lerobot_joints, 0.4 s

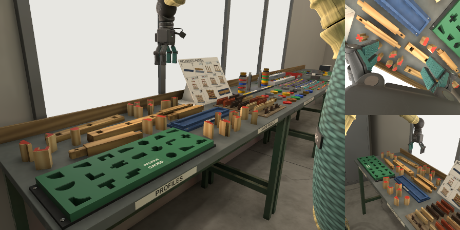R joints 149 6 -22 92 7 -58 -25, 748 -471 262, 0 0 -100, 1 100 0, 109. Torso joints 549. Base. Camera 300 518 354, 37 -88 -29, -92 -39 1
{"j1.pos": 149.4, "j2.pos": 6.3, "j3.pos": -21.6, "j4.pos": 91.5, "j5.pos": 6.8, "j6.pos": -58.0, "j7.pos": -25.0, "grip.pos": 97, "t1.pos": 549.1, "forward.pos": 0.0, "left.pos": 0.0, "turn_left.pos": 0.0}

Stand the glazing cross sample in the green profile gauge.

{"j1.pos": 142.6, "j2.pos": 8.8, "j3.pos": -27.3, "j4.pos": 85.5, "j5.pos": 11.6, "j6.pos": -58.0, "j7.pos": -12.6, "grip.pos": 47, "t1.pos": 549.0, "forward.pos": -0.1, "left.pos": 0.0, "turn_left.pos": 0.0}
